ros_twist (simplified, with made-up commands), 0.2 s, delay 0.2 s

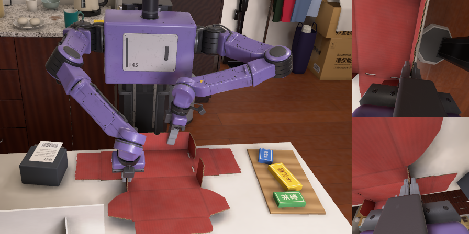R 520 -92 51, -41 -2 -91, 3 -100 1, 6. L 309 73 46, 0 -18 -98, -100 -3 0, 7. Base. Camera 1526 -122 873, -85 15 -51, 13 99 7

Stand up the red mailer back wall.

right_twist: {linear: {x: 0.017, y: 0.001, z: 0.019}, angular: {x: 0.04, y: -0.72, z: 0.02}}
right_gripper: {position: 0.000}
left_twist: {linear: {x: 0.063, y: 0.001, z: -0.005}, angular: {x: 0.00, y: 0.00, z: 0.00}}
left_gripper: {position: 0.000}
cmd_vel: {linear: {x: 0.000, y: 0.000}, angular: {z: 0.00}}
